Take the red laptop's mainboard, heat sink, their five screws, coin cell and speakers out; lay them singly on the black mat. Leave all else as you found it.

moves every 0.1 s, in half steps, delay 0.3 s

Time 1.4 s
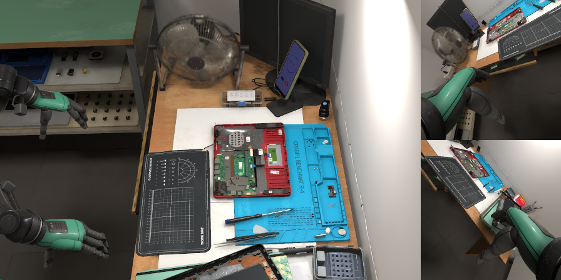C543 R410765447501600500594499535096t515488623i521606624m504606625r487607622l472604602e327728379 L381778563500600500406500465096t515512623i521394624m504394625r487393622l472396602e289774578

hold
Lm500502500
Li498500500m500519499r500511501l500502501
Li496500500m500544485r500542494l502524507
Li495500500m501554462r502563467l506554496
Lm502539457r503549448l507560467
Li498500500m502516471l505536455
Lm501503489l501509467
Lm500501494r500500496l500499486
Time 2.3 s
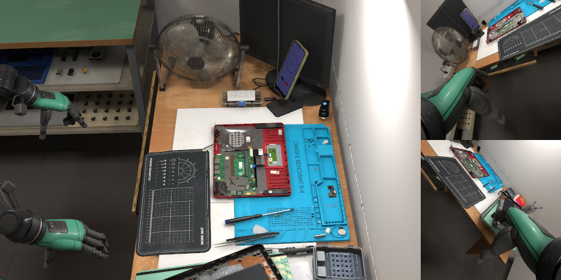C543 R410765447500600500594499535096t515488623i521606624m504606625r487607622l472604602e327728379 L381778563500600500406500465073t515512623i516396624m505453590r489458589l477453595e289774578

Lm500500495r500500498l500499496
Rm500498500 Lr500499496l500499497
Ri498500500m500481499r500489501l500498501
Ri496500500m500456485r500458494l502476507
Ri495500500m502446462r502437467l506446496
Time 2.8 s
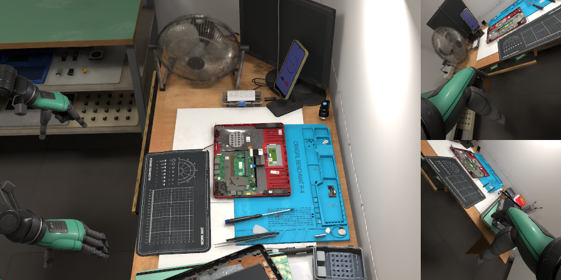C543 R410765447500600500594499535096t515488623i521606624m504606625r487607622l472604602e327728379 L381778563500600500406500465072t515512623i515394624m506456574r490461568l479461561e289774578

Rm502461457r503452448l507440468
Ri498500500m502484471l504464455
Rl501491466
Rm500499494l500501485
Rm500500495r500500495l501500495
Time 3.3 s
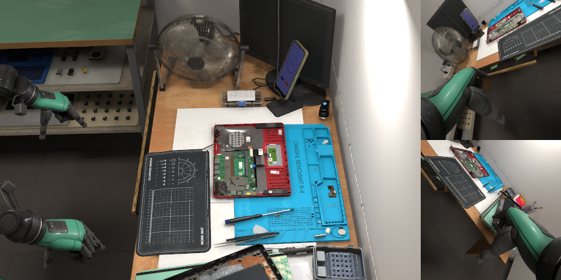C543 R410765447501600500594499535071t515488623i516604624m506545584r490540579l478540585e327728379 L381778563500600500406500465072t515512623i515394624m506456574r490460566l478461560e289774578

Rl501501497e500508502
Rr500500498l500501499e501522506
Rr500500499e501534508
R498500504t500504501i500496501e503530510 L500500500500504500500t500496501i500504501
R496504517t500510502i500491502e507512505 L500502502500512500500t500490502i500509502
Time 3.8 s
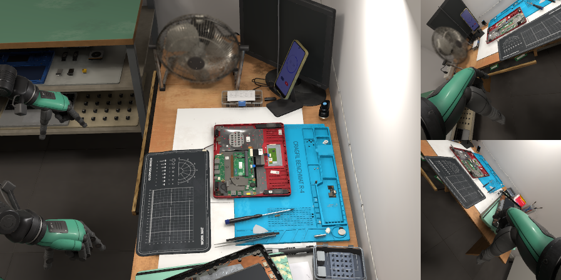C543 R410765447500600500594500535072t515488623i515606624m506543574r490540567l479539560e327730380 L381778563500600500406500465072t515512623i515394624m506456574r490460566l478461560e289774578

R491506535t500512501i500488501e515488505 L502502504500524500500t500488501i500512501
R486514558t500511499i500487495e527488509 L500510504500540500500t500489499i500513495
R481516574t500509495i500489492e535520525 L503510506500552500500t500491495i500511492
R479522587500502500500t500510489i500489485 L505514508500562500500t500490489i500511485
R477522595t501512484i501489487 L507514507498566500500t501488484i501511487
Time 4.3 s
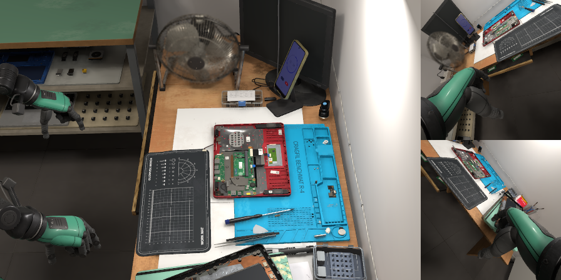C543 R409767454500600500594500535051t515501624i515590624m506543574r490540566l479539560e330732382 L381779564500600500402500481051t515499624i515410624m506456574r490460566l478461560e287774580

R477524595t501510487i501490492 L505514508498568500500t500490487i501510492
R477524593t500512492i501490497 L505514508498568500500t500488492i501510497
R477524593t500510498i501490500 L505514508498568498500t501490498i501510500
R477524593500502500500t501511500i501488500 L505514508498566498500t502489500i502512500
R477524593t501507500i501493500 L505512508500562500500t501493500i501507500
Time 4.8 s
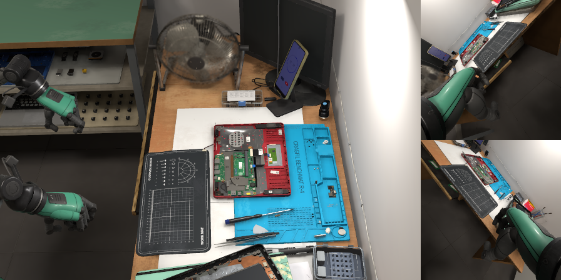C543 R403773476500600500594500534024t516519607i517572608m506543574r490540566l479539560e340748396 L383783565499600501407499537024t516481607i517428608m506456574r490460566l478461560e286770588

R475522593t501505500i501494500 L505510506500554500500t500495500i500506500
R477524591t500505500 L502508504498540500500t500495500i500503500
R477524591502502500500t500502500i500498499 L500504502498524500500t500498500i500502499
R477524591t501505496i502490495m500500499r500501498l500500498 L500502500500512500500t501495496i502510495m500500498r500500498l501500498
R475522591t500500499i500499500m500500501r500501500l501500500 L500500500t500500499i500501500m500500501r500500499l501500500
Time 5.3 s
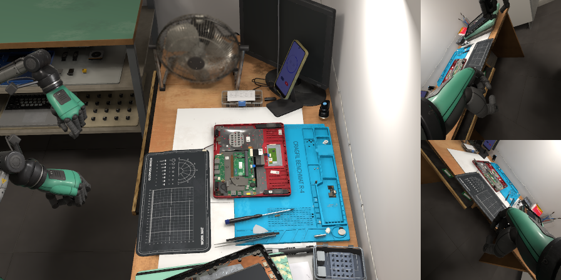C543 R397779500500600499594500534005t517531607i518560608m506543574r490540566l479539560e347760416 L384786567500600500436500577005t517469607i518440608m506457574r490460566l478461560e292765590

R477522587t500501499i500498500m500500501 Lt500498499i500501500m500500501
R481518574t500501502i499504502r500500501l500500501 Lt500499502i499496502r500500501
R485514554 Lt500499501
R491508533t500501501
R495502515
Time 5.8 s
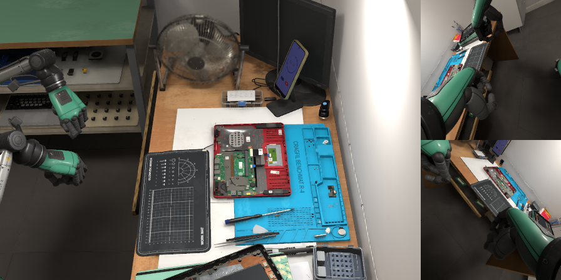C543 R392785522500600500594500533000t518534606i519556607m506543574r490541566l479539560e350765435 L384786567500600500440500580000t518465606i519443607m506457574r490460566l479461559e293764590

R498500504
hold
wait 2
B503501499
B507501497
B511502495
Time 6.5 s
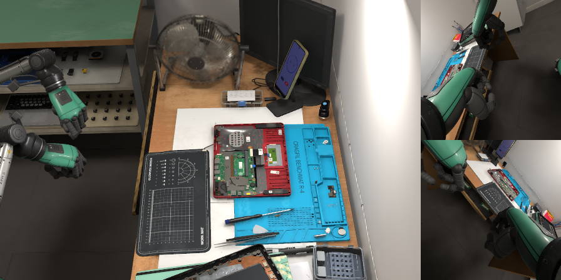C543 R391786527500600500594500533001t518535607i519558608m506543574r490541566l479539560e350766439 L384786567500600500440500580001t518465606i518442608m506457574r490460566l479461560e293764590

B515503494
B519505493
B523505491
B526505490
B529506488
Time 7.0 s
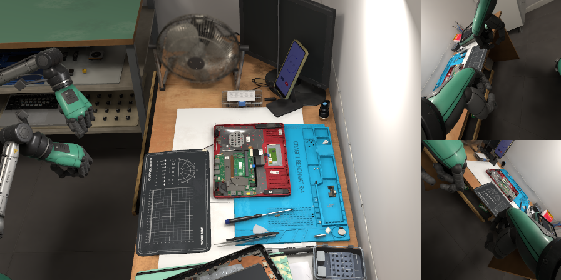C543 R396786528500600500595500531001t518535607i519558608m506543574r490541566l479539560e354766441 L390786568500600500442500581001t518465606i518442608m506457574r490460566l479461560e300764593

B532507487
B535508486
B538508485
B540508484
B541508484
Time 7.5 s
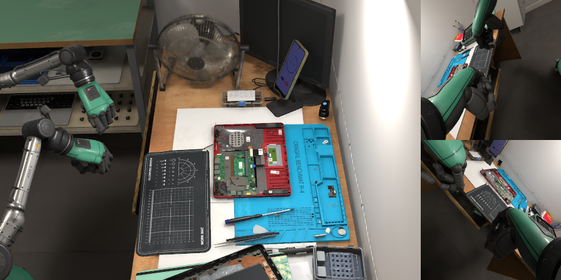C543 R411786530500600500596500527001t518535607i519558608m506543574r490541566l479539560e365766446 L406786571500600500445500584001t518465606i518442608m506457574r490460566l479461560e317764600

B542509483
B543509482
B544509482
B544509483
B544509483
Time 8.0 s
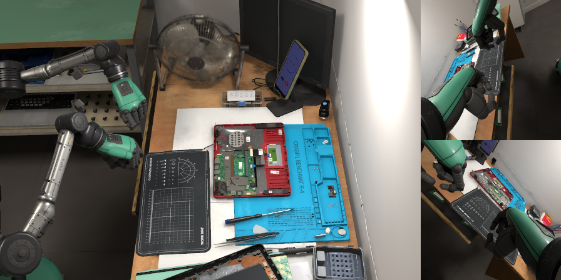C543 R431786533500600500598500521001t518535607i519558608m506543574r490541566l479539560e380766451 L429786574500600500450500587001t518465606i518442608m506457574r490460566l479461560e342764608

B543509483
B542508483
B540508484
B538508485
B536508486
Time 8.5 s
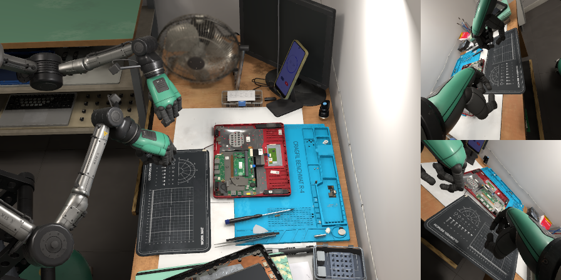C543 R452786535500600500599500515001t518535607i519558608m506543574r490541566l479539560e396766456 L453786576500600500456500590001t518465606i518442608m506457574r490460566l479461560e368764614

B534507487
B531506488
B527506489
B523505490
B520504492
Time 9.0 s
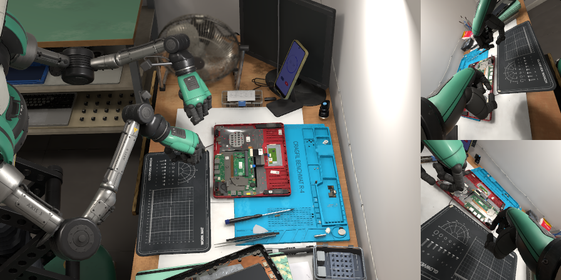C543 R470786535500600500599500511001t518535607i519558608m506543574r490541566l479539560e410766459 L473786576500600500460500592001t518465606i518442608m506457574r490460566l479461560e389764619

B516503494
B512503495
B508502497
hold
B501500500
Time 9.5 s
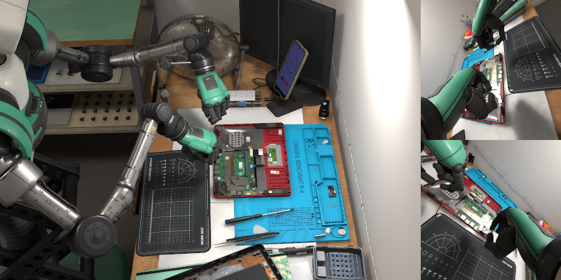C543 R479786535500600500600500508001t518535607i519558608m506543574r490541566l479539560e417766460 L483786576500600500463500593001t518465606i518442608m506457574r490460566l479461560e401764621

B501500499
B502501499
B504501498
B505501498
B506501498
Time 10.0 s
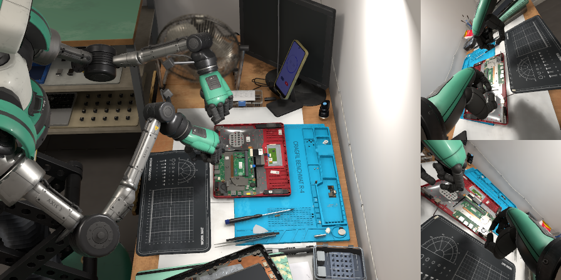C543 R480786534500600500600500508001t518535607i519558608m506543574r490541566l479539560e418766461 L484786576500600500463500593001t518465606i518442608m506457574r490460566l479461560e402764621

B506502498
B507502497
B507502497
B508501497
B510502496
